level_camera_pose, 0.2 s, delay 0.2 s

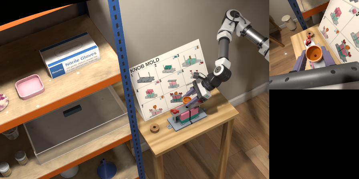R 119 1466 1208, -75 64 -15, -20 0 98, 42. Base. Camera 1611, -7 75 66, 100 9 0
R530866552425564485480500598042 B500500500

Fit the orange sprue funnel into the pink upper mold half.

R530867552425565485480500598038
